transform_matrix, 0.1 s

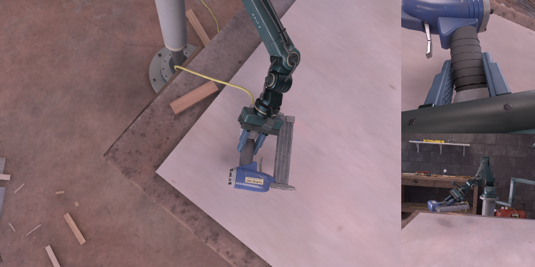R 649 183 151, 66 -38 -65, -23 -92 31, 36. Camera 786 25 1084, -21 3 -98, 12 99 0
matrix: 0.714 -0.228 0.662 0.649 0.054 -0.925 -0.377 0.183 0.698 0.305 -0.648 0.151; gripper: 0.036

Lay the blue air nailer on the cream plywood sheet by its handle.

matrix: 0.700 -0.217 0.680 0.654 0.062 -0.930 -0.361 0.200 0.711 0.295 -0.638 0.104; gripper: 0.026
